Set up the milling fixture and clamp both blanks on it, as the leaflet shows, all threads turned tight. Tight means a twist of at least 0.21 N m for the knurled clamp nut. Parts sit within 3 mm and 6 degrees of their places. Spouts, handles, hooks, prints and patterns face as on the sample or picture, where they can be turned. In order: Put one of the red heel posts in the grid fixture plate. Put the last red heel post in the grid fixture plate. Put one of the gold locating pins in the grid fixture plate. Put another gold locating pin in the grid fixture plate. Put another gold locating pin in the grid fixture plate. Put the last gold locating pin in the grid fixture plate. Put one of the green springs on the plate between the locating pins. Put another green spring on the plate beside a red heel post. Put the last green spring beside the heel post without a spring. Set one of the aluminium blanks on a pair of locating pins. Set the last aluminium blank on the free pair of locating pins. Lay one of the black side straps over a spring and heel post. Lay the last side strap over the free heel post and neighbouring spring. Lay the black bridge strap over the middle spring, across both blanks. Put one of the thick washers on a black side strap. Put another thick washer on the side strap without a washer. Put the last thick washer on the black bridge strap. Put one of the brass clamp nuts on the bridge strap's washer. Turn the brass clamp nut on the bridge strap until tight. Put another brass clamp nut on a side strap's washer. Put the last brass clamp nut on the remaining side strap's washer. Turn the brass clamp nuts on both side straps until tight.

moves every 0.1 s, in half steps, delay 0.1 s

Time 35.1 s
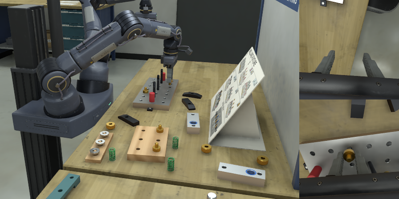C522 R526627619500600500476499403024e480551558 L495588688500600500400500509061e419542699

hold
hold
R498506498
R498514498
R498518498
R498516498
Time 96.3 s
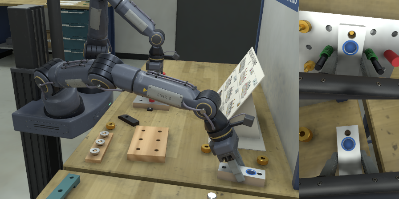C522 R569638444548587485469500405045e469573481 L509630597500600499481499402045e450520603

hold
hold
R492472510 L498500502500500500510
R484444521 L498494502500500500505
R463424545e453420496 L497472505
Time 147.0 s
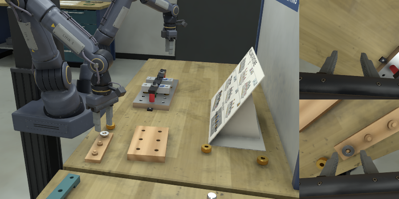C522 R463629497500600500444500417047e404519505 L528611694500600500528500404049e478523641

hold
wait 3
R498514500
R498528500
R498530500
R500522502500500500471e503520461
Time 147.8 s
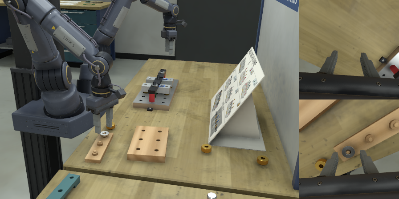C522 R463632497500600500444500417047e405522499 L528611694500600500528500404049e478523641

R500512502
R498506500
hold
hold
hold
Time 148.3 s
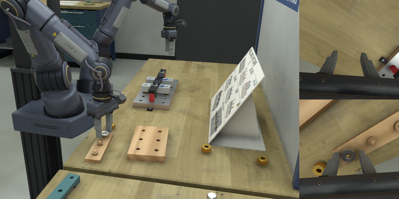C522 R463635497500600500444500417031e405523495 L528611694500600500528500404049e478523641

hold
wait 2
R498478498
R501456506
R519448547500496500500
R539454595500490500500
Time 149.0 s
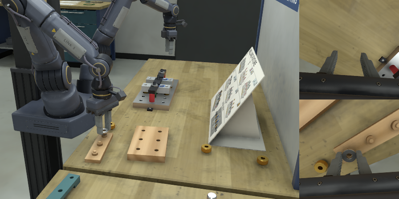C522 R463629498500600500444500417030e404519503 L528610694500600500528500404049e478523641

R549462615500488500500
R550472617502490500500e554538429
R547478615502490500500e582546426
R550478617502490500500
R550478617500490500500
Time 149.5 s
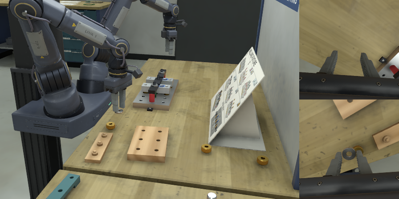C522 R476621528500600500453500412020e421528490 L528610694500600500528500404049e478523641

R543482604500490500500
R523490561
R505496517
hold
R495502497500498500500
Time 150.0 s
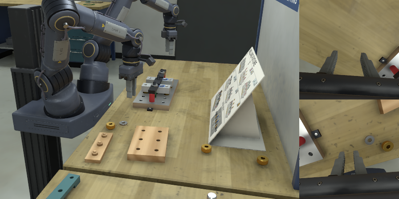C522 R484618545499600500457499410018e435531490 L528611694500600500527500404049e478523641

R491518483500494500500
R483536464500488500529
R474554446500482498500
R471560438502478498500
R472556444502480500500e477516472
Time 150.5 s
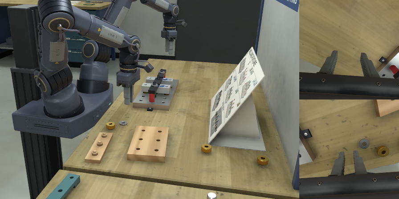C522 R480627537500600500466500406018e430532486 L528611694500600500528500404049e478523641

R478542457500484500500e486516476
R488522480
hold
hold
R498498500500498500500
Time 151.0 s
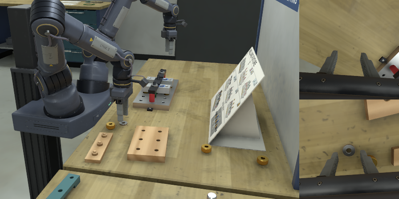C522 R476634529500600500475500403047e429534483 L528611694500600500528500404049e478523641

hold
hold
R500512498
R500526498
R498528500
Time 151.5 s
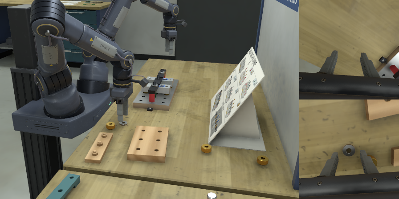C522 R477636529500600500476500403047e430536482 L528611694500600500528500404049e478523641

R498522500500500500471
R498512500
R498506500
R498502500
hold
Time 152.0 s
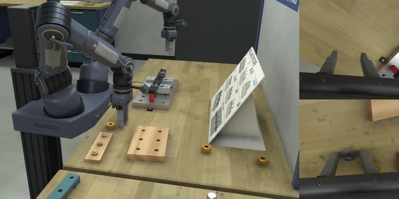C522 R477640529500600500476500403036e433537481 L528611694500600500528500404049e478523641

hold
hold
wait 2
R498476498
R501450506e470478512
R515436538e497482519
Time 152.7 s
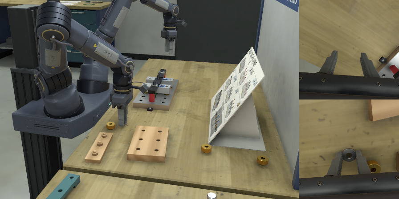C522 R477637529500600500476500403028e430535483 L528611694500600500528500404049e478523641

R530438574e541494523
R540444596e574504529
R546450608e590510537
R547456612e596514548
R544462610e591514557
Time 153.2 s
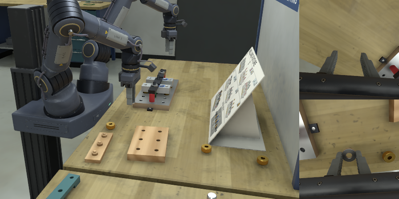C522 R486623551499600500476500403028e448536492 L528611694500600500528500404049e478523641

R546462610e587514566
R546462610e581514575
R546462610e574516582
R546462610e565516588
R547464612e560518595
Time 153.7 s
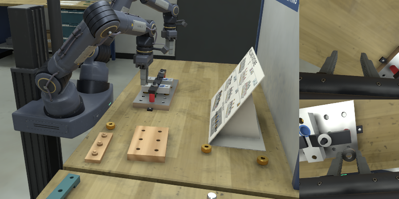C522 R498613579499600500476500403028e468540512 L528611694500600500528500404049e478523641

R547468612e553522600
R543482602e544526598
R536500589e534528587
R525520562e525526562
R514532534e518522533
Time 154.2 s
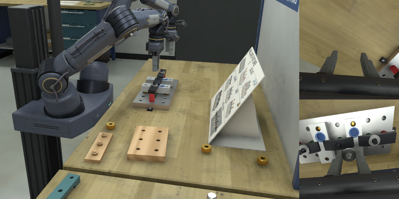C522 R510609606499600500476500403028e479546536 L528611695500600500528500404049e477523641

R506524511e510514510
Re504506501
hold
hold
hold
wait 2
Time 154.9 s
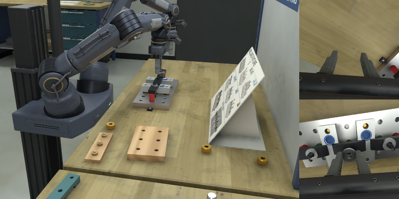C522 R511613609500600500476500403028e480548537 L528611695500600500528500404049e477523641

hold
R498506498
R498514498
R498520498
R497518496
R497520496
R498522498
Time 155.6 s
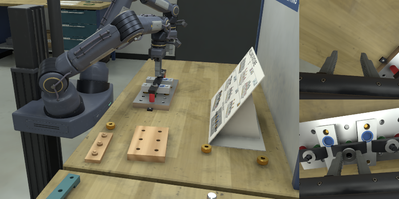C522 R511617609500600500476500403028e481549537 L528611695500600500528500404049e477523641

R498518498
R498508498
R498502498
hold
hold
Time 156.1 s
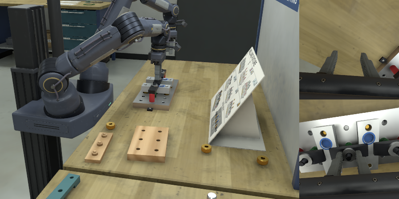C522 R511621609500600500476500403028e482550537 L528611695500600500528500404049e477523641

R498500498500500498513
hold
R498500498500500500500
hold
R497494496
R500472488
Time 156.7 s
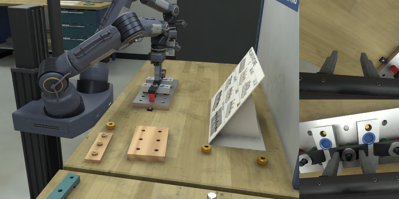C522 R511621609500600500476500403041e482550537 L528611695500600500528500404049e478523641

R503450473499500496508
R513448437498498490500e476474447
R522460398497496484500e469472418
R530482375497496482500e461474405
R531494368494496481500e452476405
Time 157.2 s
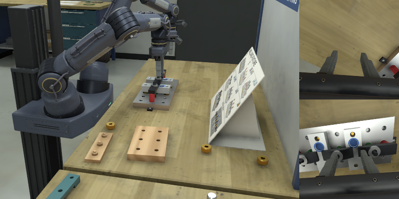C522 R515611593508600499478501403049e474543521 L528611694500600500528500404049e477523641

R532504364494496481500e449482408
R531506366496496480500e444484413
R531508366496496480500e441488419
R531506366494496481500e438490426
R531506366494496479500e437494432
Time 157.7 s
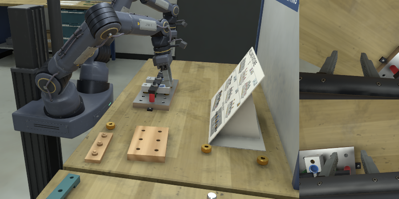C522 R524612558525597496482501402049e459539499 L528611695500600500528500404049e478523641

R533506366496496478500
R533506368496496480500
R531506368496496480500
R531506368496496480500e447510453
R533508366496496478500e453518452
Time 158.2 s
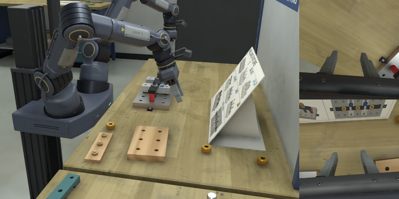C522 R533614523543590494486500401049e443539485 L528611694500600500528500404049e478523641

R537506365496496478500e459524454
R538506371498496480500e470530457
R551506377498496480500e486542458
R566508382498496478500e505556459
R585506397496496478500e528570464
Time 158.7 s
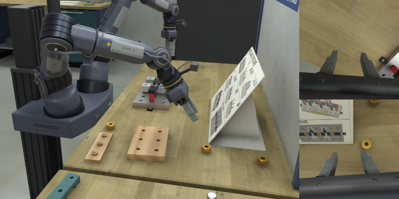C522 R544617489559581495490501401049e437549473 L528611694500600500528500404049e478523641

R600506411496496480500e550580471
R613506429499496482500e572586485
R620508446499498486500e590588504
R617520459e600588525
R605534465499500496500e602590536
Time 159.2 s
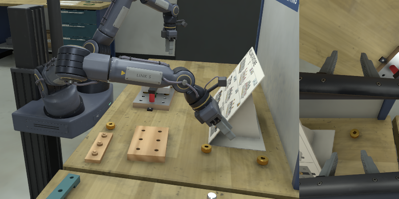C522 R572619468570571495493500400049e456571471 L528610694500600500528500404049e477523641

R570546481
R535546494
R514528501
R505510503
hold
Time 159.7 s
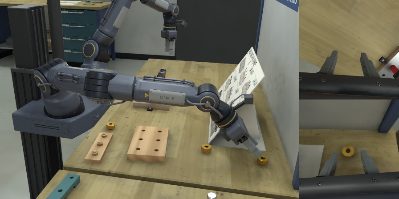C522 R585629464571571495493500400049e466582476 L528610694500600500527500404049e477523641

hold
hold
hold
R499496504
hold
hold
